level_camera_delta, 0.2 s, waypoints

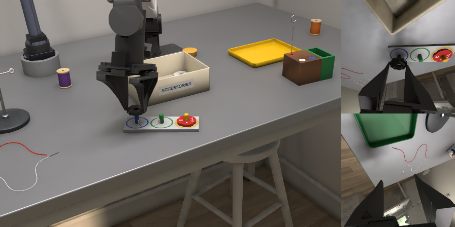R -505 371 715, 54 83 -15, 70 -35 62, 75. L -91 438 852, -10 94 -32, 94 -1 -33, 39. Camera 486, -2 47 88, 100 4 0

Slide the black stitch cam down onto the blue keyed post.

R500500500 L500503501500500500490
